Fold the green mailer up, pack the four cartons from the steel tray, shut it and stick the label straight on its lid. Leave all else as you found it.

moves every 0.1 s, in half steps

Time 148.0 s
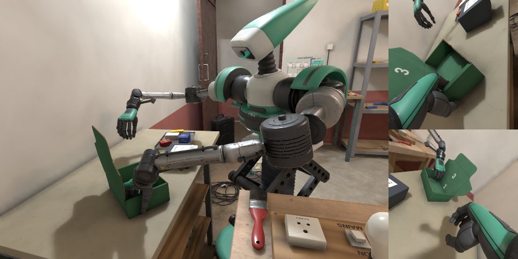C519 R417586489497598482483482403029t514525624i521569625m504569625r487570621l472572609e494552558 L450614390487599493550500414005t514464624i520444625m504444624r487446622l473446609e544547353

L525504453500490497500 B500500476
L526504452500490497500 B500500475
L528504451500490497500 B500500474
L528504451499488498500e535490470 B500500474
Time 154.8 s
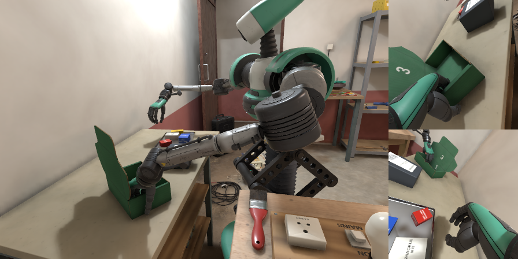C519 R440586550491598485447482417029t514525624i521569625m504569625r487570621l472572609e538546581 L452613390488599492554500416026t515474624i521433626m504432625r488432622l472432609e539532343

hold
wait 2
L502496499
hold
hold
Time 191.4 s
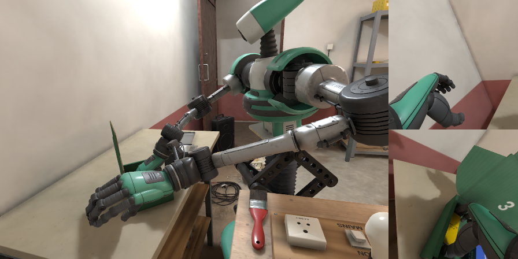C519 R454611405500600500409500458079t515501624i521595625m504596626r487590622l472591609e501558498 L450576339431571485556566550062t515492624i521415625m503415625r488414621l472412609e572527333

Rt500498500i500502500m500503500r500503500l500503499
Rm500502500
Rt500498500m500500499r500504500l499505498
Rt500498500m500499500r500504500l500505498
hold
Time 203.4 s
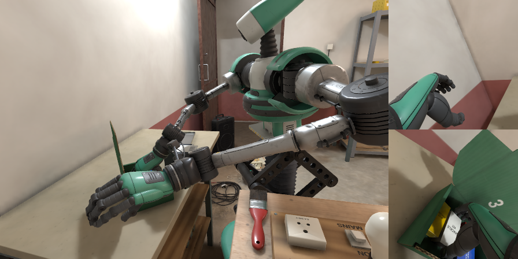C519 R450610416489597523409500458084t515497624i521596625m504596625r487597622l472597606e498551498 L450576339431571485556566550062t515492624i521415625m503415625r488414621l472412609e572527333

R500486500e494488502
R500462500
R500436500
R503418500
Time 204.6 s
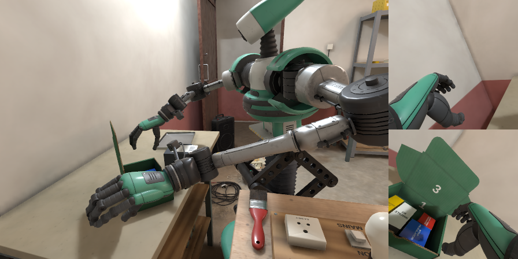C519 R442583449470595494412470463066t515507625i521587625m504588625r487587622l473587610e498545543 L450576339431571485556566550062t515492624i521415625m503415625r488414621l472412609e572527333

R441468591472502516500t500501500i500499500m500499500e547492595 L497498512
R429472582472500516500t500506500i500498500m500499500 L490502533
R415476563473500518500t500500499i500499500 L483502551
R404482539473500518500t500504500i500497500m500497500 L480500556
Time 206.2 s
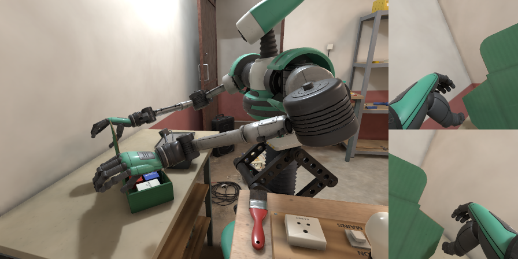C519 R399577452446571455426435486062t515508624i521586625m504585625r487587622l473585610e502556539 L440576366431571485556566550062t515492624i521415625m503415625r488414621l472412609e550529337

R500502500e504496495 L501502502e497496502
Re508492491 Le496488505
Re512486486 Le493480508
R503502500e513484485 Le492476509
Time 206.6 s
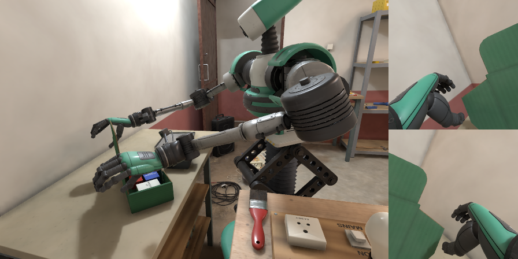C519 R399576452446571455426435486062t515508624i521586625m504585625r487587622l473585610e503555538 L440576367431571485556566550062t515492624i521415625m503415625r488414621l472412609e550526338

Re515482483 Le490474510
R501500502e513484485 L500498500e492478509
Re509490488 Le495484506
hold
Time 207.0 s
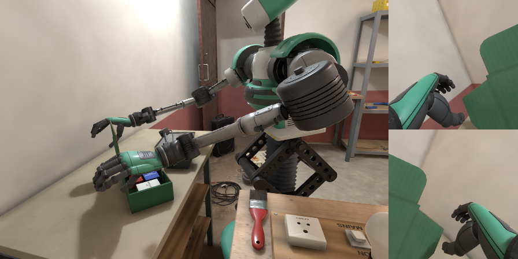C519 R399576453446571455426435486062t515508624i521586625m504585625r487587622l473585610e506552535 L441576367431571485556566550062t515492624i521415625m503415625r488414621l472412609e548522340

hold
hold
hold
hold
hold
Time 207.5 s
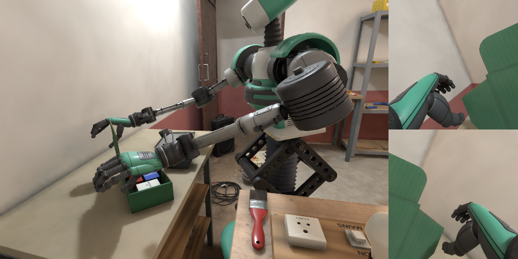C519 R399577452446571455426435486062t515508624i521586625m504585625r487587622l473585610e506552535 L440576367431571485556566550062t515492624i521415625m503415625r488414621l472412609e548522340

Le509516498
Le516532498
L500500500e523542497
L501500502501500502500e520540500
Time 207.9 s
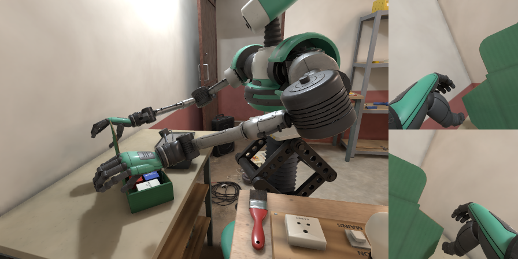C519 R399576453446571455426435486062t515508624i521586625m504585625r487587622l473585610e506552535 L440576367431571485556566550062t515492624i521415625m503415625r488414621l472412609e551527339

Le518538501
Le520538503
Le521540504
L500498500e519540505
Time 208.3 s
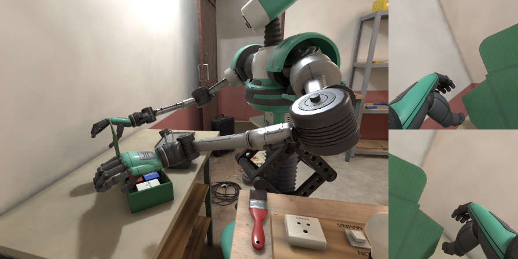C519 R399576453446571455426435486062t515508624i521586625m504585625r487587622l473585610e506551535 L441576367431571485556566551062t515492624i521415625m503415625r488414621l472412609e555535340

Le519542508
Le519544511
Le520544513
Le519548515
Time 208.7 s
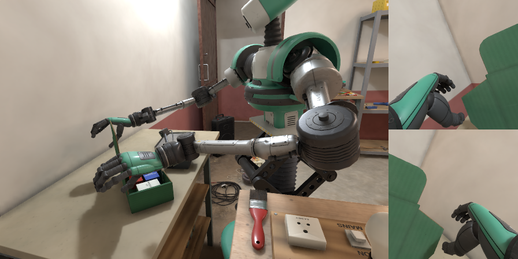C519 R399576453446571455426435486062t515508624i521586625m504585625r487587622l473585610e506552535 L441576367431571485556566550062t515492624i521415625m503415625r488414621l472412609e559543342

Le520550520
Le521554524
Le522558529
Le522562536
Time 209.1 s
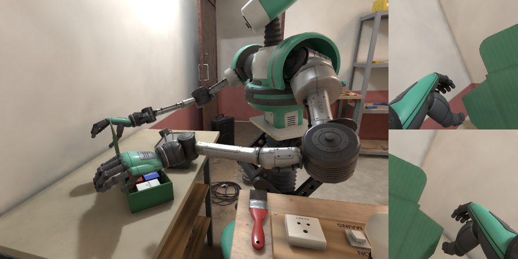C519 R399577452446571455426435486062t515508624i521586625m504585625r487587622l473585610e506552535 L441576367431571485556566550062t515492624i521415625m503415625r488414621l472412609e563554346

L498498501e523562543
Le520564550
Le519562554
hold
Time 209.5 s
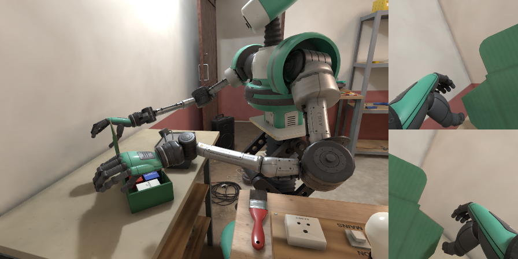C519 R399577452446571455426435486062t515508624i521586625m504585625r487587622l473585610e506552535 L440577367431571485556566550062t515492624i521415625m503415625r488414621l472412609e567566356

L500498500
hold
hold
hold
Re510522490
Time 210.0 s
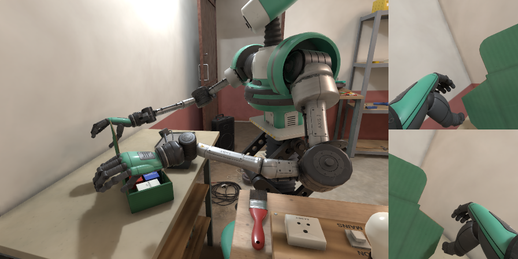C519 R399576452446571455426435486062t515508624i521586625m504585625r487587622l473585610e506552535 L440576367431571485556566550062t515492624i521415625m503415625r488414621l472412609e568568357

R502500499e518536481
Re523542475
Re522538473
Re523538470
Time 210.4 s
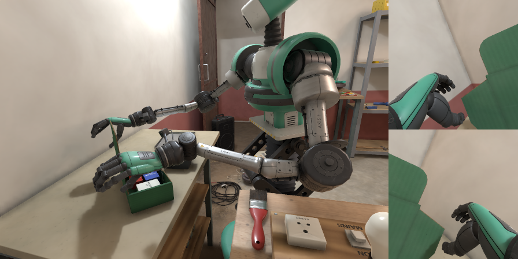C519 R399576452446571454425435486062t515508624i521586625m504585625r487587622l473585610e510559531 L440576367431570485556566550062t515492624i521415625m503415625r488414621l472412609e568567357

Re523536467
Re522532463
R500500500e522530460
Re523528457
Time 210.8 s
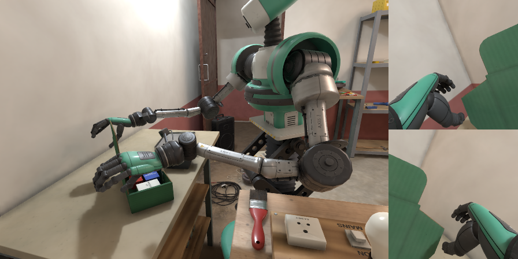C519 R399576452446571454426435486062t515508624i521586625m504585625r487587622l473585610e514565524 L440576367431570485556566550062t515492624i521415625m503415625r488414621l472412609e568567357

Re522526453
Re522524450
Re518518458
hold
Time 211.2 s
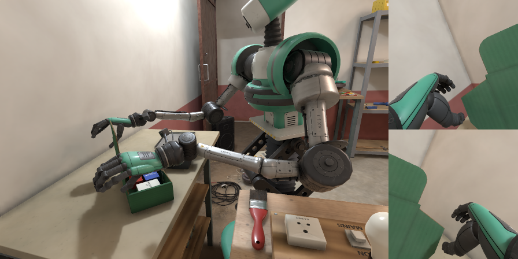C519 R399576452446571454425435486062t515508624i521586625m504585625r487587622l473585610e518570515 L440577367431571485556566550062t515492624i521415625m503415625r488414621l472412609e568568357

R500498500
hold
hold
R509500488 L496498511
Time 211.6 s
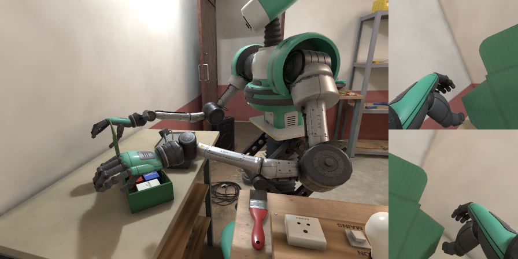C519 R399576452446571454426435486062t515508624i521586625m504585625r487587622l473585610e518570514 L440576367431570485556566550062t515492624i521415625m503415625r488414621l472412609e568568357

R517500477 L490496520
R522500476 L494496525
R522500486 L503496523
R526498495e521514501 L514500525
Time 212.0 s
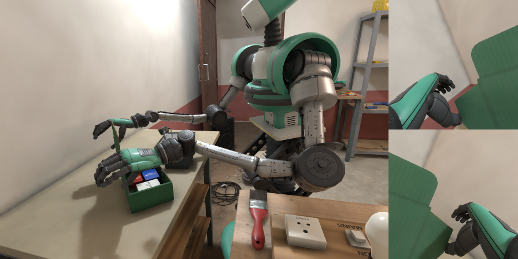C519 R403576449446571455426434486061t512509624i521586625m504585625r487587622l473585610e521572511 L440576371431571484556566550062t513492624i521415625m503415625r488414621l472412609e566569359

R533500497e523516513 L519500528503500500500
R538500496t505498500e525518519 L523500533
R542502493t508498500e526518521 L524500537t507502501
R546502488t509497501e528518517 L521502544t510502501
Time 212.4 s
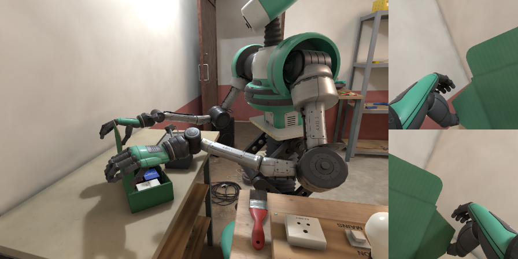C519 R409577449446571455426434486061t507510624i521586625m504585625r487587622l473585610e526576515 L444576375431571485556566551060t507490623i521415625m503415625r488414621l472412609e568570360

R546502485t511497501e528516514 L518502547t513503501
R544506482499502498500t511497501e527516509 L514506547t513503501
R541506478497498500500t506499500r500498500e519510518 L510506546501502502500t510501500i500501500m501501500r500501500l500501500
R536502475492476499500t503500500i500499500m500499500l500498500 L504502542506524505500
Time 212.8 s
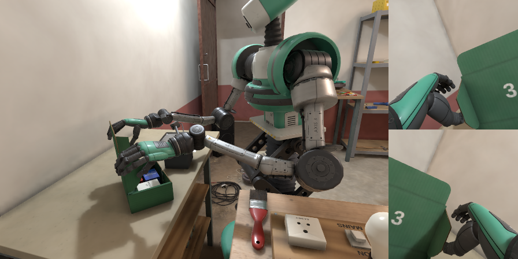C519 R419577446447570453426434485062t517508624i521586625m504585625r487586622l473585610e530578519 L447577386430570487557566550062t519492625i521415625m504415625r488414621l472413609e569573363

R531496474485452497500t500501500i500498500l499504499 L502496536512544509500t501499500m500501500r500502500
R519492483484450495500t499504500l499503499e414406628 L501492524513550510500t497499500
R511494491486458495500t500509500i500496500m500498500l499504498e413386604 L499496516512542509500t497498500
R506498491489466496500t501501500i500499500m500499500l500501499 L496498508510532507500
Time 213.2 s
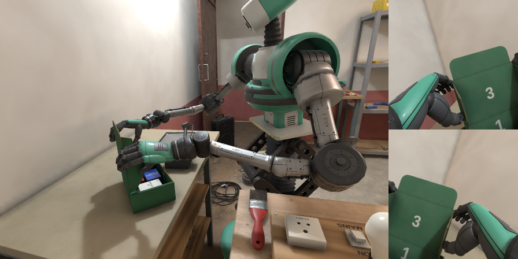C519 R424576441467566433432434469056t514512624i521583625m504584625r487585622l473584611e517563540 L447576391426566515566566535061t514492624i521416625m504416625r488416621l472413609e574567355

R501498494490474497500i501500500 L496498505509524506500t501498500
R499498498492480496500t502497500i501501500 L496498505506522505500
R500500500492482496500t503498500e450398500 L496498505506520505500
R503500500495482496500 L498498507505516504500t503497500i500501500
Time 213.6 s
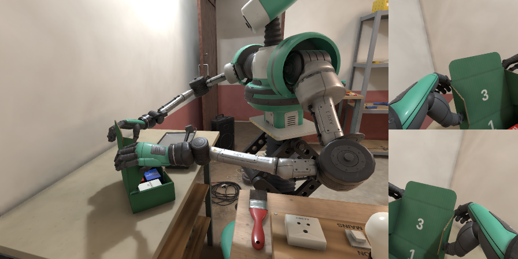C519 R424576440477562425436433464060t513508624i521584625m504584625r487585622l474583611e503539545 L446576393428563529569567529061t513491624i521415625m504416625r488416621l472413609e575563352

hold
Rt504501500 L500498503
hold
Lt504497500
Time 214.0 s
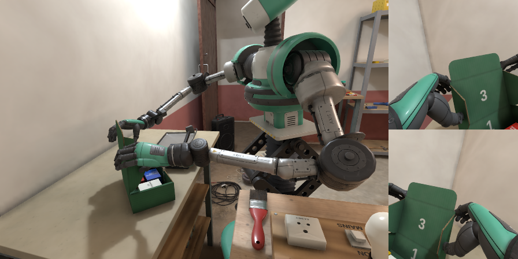C519 R424576440480562424437433462060t514509624i521584625m504584625r487585622l474583611e501534544 L446576393428562531569567527060t514491624i521416625m504416625r488416621l472413609e575563351

R503500498498500501500t503503500m500498500r500498500l499506498 L501500502500502503500t503496500m500502500r500502500l500503500
R513506500493494510500t501506500m500495500r500495500l499500498 L509504506497508512500t502494500m500505500r500505500l500506500
R525514506486486521500m500495500l499497498 L522510509494514525500t501494500
R534520512482482526500t501506500m500496500r500496500 L530514510493518533500t501499500m500501500r500505500l500504500
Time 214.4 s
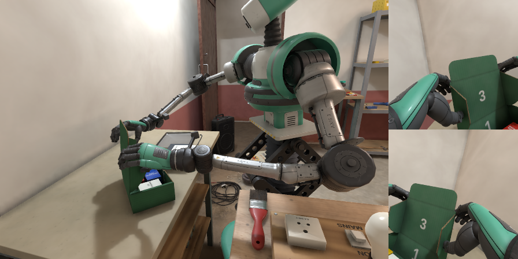C519 R426577441480557421443427462056t514511624i521585625m504580625r487581622l473582610e502536544 L447576394425557534565572522056t514488624i521416625m504420625r488420621l472419609e579568356

R539522511481480527500t501502500i500498500m500500499r500496500 L534520509491520534500t501495500i500504500
R539528511485476529500t502506500i500495500m500500499l500499500 L536528510486524531500t501490499i500506500m500501500
R540536512492472532500t502510500i500493500m500499500 L535534513481528527500t502486499i500508500
R536540510500468530500t502510499i500494500m500498500 L531536514477530520500
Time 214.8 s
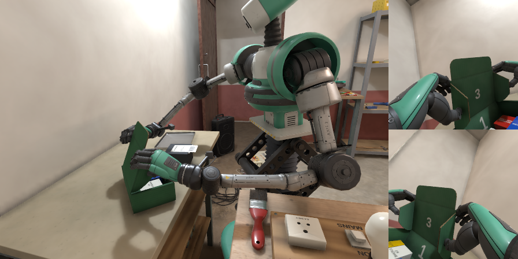C519 R434582444484544412468413462048t514517624i521582625m504578625r487577622l473580609e503541542 L455582397421544543549587501044t514479624i520421625m504421625r488422621l472420609e587580375

R529538508508470527500t502510499i500493500m500496500r500499500l500498500 L525534513476530511500t502488498i500509499m500506499r500504500l500504500
R514526502518476517500t502509499i500493500m500495500r500496500l500495500 L510524507476524498500t501490498i500508499m500507499r500506500l500506500
R500516497526484508500t502508499i500493499m500495499r500495500l500495500 L498514501477516487500t501491498i500508499
R492506493530490503500t502507499i500493499m500495500r500495500l500495500 L492506496479510479500t501493499i500507500m500504500r500505500l500504500
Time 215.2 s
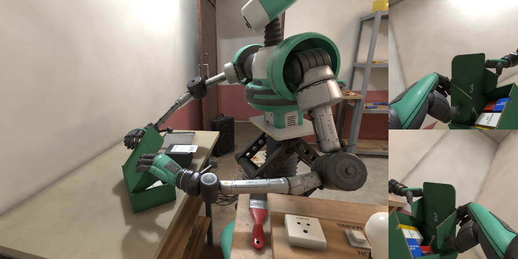C519 R436587445492552415483415450036t515525623i521578625m504573625r487574622l473575609e500539537 L457586398428552547549585482030t515471622i520426625m504427624r488428621l473426609e585577369

R491506494531492504500t501506499i500493499m500496500r500496500l500496500 L491506494477508477500t501494499i500507499m500504500l500504500
R496508498536490505500t501504500r500496500l500496500 L496508498475510474500t501495499i500507499r500503500
R502510503544486504500t500500501i500497500 L502510503470514470500t500494499i500507499m500504500r500503500l500504500e455392398
R506510505548486504500m500499500r500497500l500498500 L508512504466516466500r500503500e443370403
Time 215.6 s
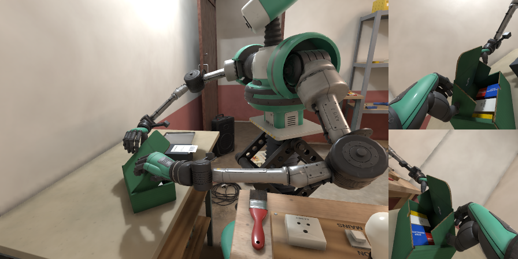C519 R436589445496571430490430429028t515528623i521573625m504569625r487569622l473571609e497530535 L457588398443571541561570464022t515468622i520430624m504431624r488432621l473430609e579561349

R508512507548486504500t500499500i500498500 L511514501466516466500i500504500e437372425
R506520508545482506500t500499500m500500501r500501500l500500501 L513524497467518470500t501500500i500501500m500499500r500499500l500499500e447410457
R506530508540478507500t500496500i500499500m500502500r500504500l500503500e490480464 L514534495469520473500i500501500m500499500r500499500l500499500e461458485
R504536509529482505500t500493501i500500501m500504501r500506500l500506500 L512538499477516480500t500504501i500499500m500498500r500498500l500498500
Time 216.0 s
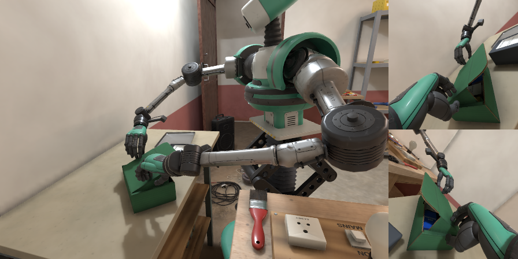C519 R438595448500590457504457410032t515525624i521574625m504570625r487570622l473572609e494521530 L460594397466590527568543441020t515466622i520430625m504432624r488432621l473431609e568542339

R505536506517490502500m500504500r500505500 L510536500487510487500t500504500i500500499m500498500r500498500l500498500
R504524505 L507524502495504494500t500504500i500499499m500497500r500497500l500497500
Ri501498500 L502510503t500503500i500498500
Rm500501500 Li500498500m500498500
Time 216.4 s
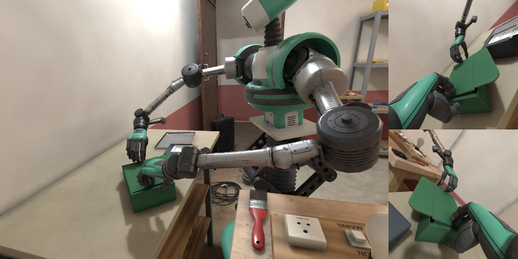C519 R438599449500592461507461408039t515521625i521575626m504573625r487574622l473576609e494522528 L461598397470592524568538438026t515470622i520428624m504429624r488429621l473428609e566543340

Ri501497499 Li500499500
Ri500497499 Li500502500
hold
R500498503t500498500i500499499m500502500r500502500l500502500 L500496497t500502500i500501500m500498500r500498500l500498500
R491472517t500492500i500506500m500507500r500508500l500508500 L504474472t500511502i500493501m500492501r500490500l500492500
R479442531501502502500t500487500i500514500m500513500r500513500l500513500 L503448442t500519502i500486501m500487501r500486500l500484500
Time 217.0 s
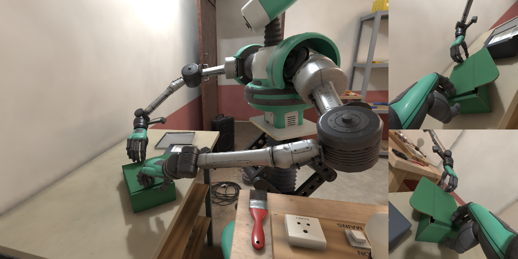C519 R438599449500592461507461408040t515519625i521574625m504575625r487575622l473577609e494521528 L462598397470592524568538438029t515471622i520428624m504427624r488428621l473426609e567542339

R467428526500506507500t500483500i500521500m500516500r500516500l500515498 L475444434496506495500t500523502i501482501m500483501r500484500l500482499
R462436504499512511500t500482500i500520500m500517500r500517500l500513496 L435460449494512492500t500523501i501482500m500482500r500482500l500484496
R454442490495520514500t500482499i500515500m500517500r500517499l500513495 L404482473491514489500t500520500i500485500m500482500r500484500l500487495
R452444486493524513500t500486498m500515500r500514499l500511495 L394500490491514489500t500517499i500485499m500484500r500487500l499489495
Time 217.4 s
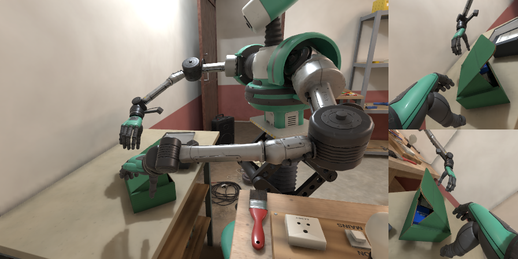C519 R430584452491592461502461408088t515496625i521601625m504597626r487598622l472597606e495514532 L452589385476594523566533432083t515502625i521404626m504403625r488404622l473403606e558543342

R453444488489526511500i500505499m500509500 L396512512491514489500r500492500
R456444488486526508500r500504500l500503498 L405520527490516490500t500505499i500495499r500493500l500496498
R459440486484528505500 L431526548484516489500
R464440482483526501500 L456532564480516487500
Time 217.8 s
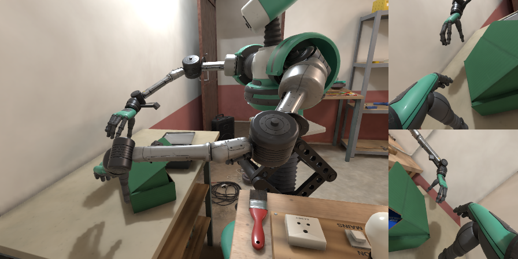C519 R420573449478587456488453413096t515488623i521605624m504606626r487607621l473602603e495511535 L433593389487597519560523424096t515512623i521394624m504394626r488393622l472396602e535546357

R475440474479524496500 L472534572480518487500
R488440464476520491500 L473534573480518487500
R506446458471518485500 L473534573480518487500
R519452455466516478500 L473532573480516487500
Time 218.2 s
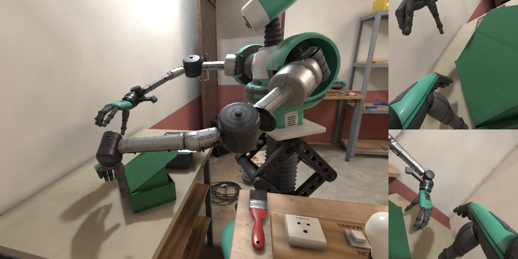C519 R417561442476581446472441424096t515488623i521605624m504606626r487607622l473601604e496511536 L428600403498600507551507415096t515512623i521394624m504394625r488393622l472396602e521543371

R534462456464514472500 L489524559489512489500
R543468457463512465500 L506514541499506488500
R555478463463512458500 L512508519
R563484467462514454500 L506502508502500496500
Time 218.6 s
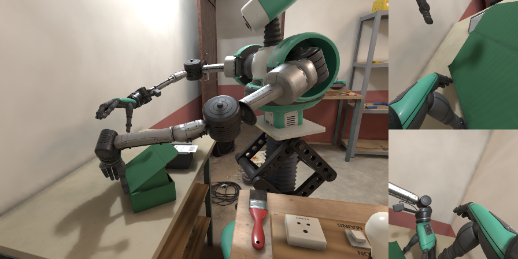C519 R426554433488569429450434444096t515488623i521605624m504606626r487607622l473601604e497516541 L428604412506600503547500412096t515512623i521394624m504394625r488393622l472396602e515541382

R568494481463514448500 L503500500
R570502489465512444500
R572506498468512442500
R573510500475510441500
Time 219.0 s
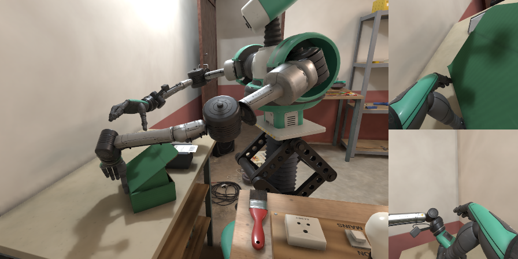C519 R440553430504552414422448465096t515488623i521605624m504606626r487607622l473601604e502529549 L428604412507600503547499412096t515512623i521394624m504394625r488393622l472396602e515541382

R573512500490506447500
R570512497505500454500
R568518493526494465500
R562526493543492474500
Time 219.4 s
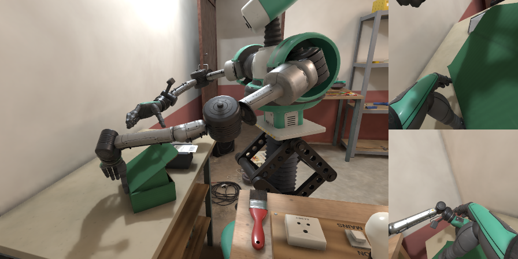C519 R453555430517547413409473468096t515488623i521605624m504606626r487607622l473601604e504526554 L428604412507600503547499412096t515512623i521394624m504394625r488393622l472396602e515541382

R552540493549494478500
R540554492551498478500
R527550489567494502500
R518534484587484534500
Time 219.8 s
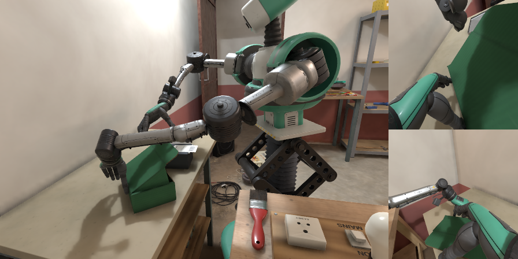C519 R464566429527575440409501459096t515488623i521605624m504606626r487607622l473601604e499504545 L428604412507600503547499412096t515512623i521394624m504394625r488393622l472396602e515541382

R515526481599476553500e486398370
R515526481598476556500e497408351
R509518486568484539500
R506508491532492518500
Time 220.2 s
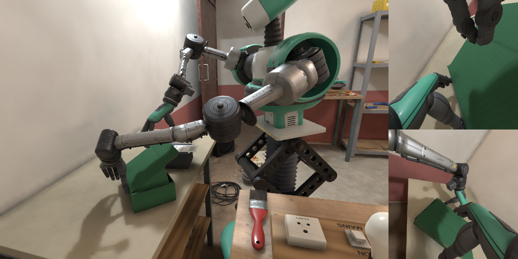C519 R466572428502600497416500446096t515488623i521605624m504606626r487607622l473601604e498487520 L428604412507600503547500412096t515512623i521394624m504394625r488393622l472396602e515542382

R500500500
hold
hold
hold
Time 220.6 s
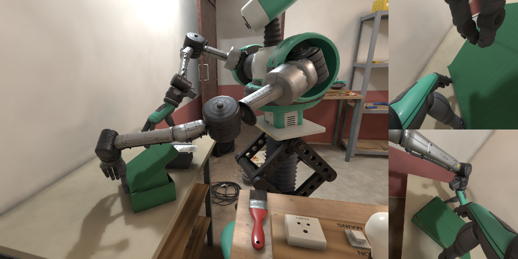C519 R465572429500600501416500446096t515488623i521605624m504606626r487607622l473602604e498487518 L428604412507600503547499412096t515512623i521394624m504394625r488393622l472396602e515542382

hold
hold
hold
hold
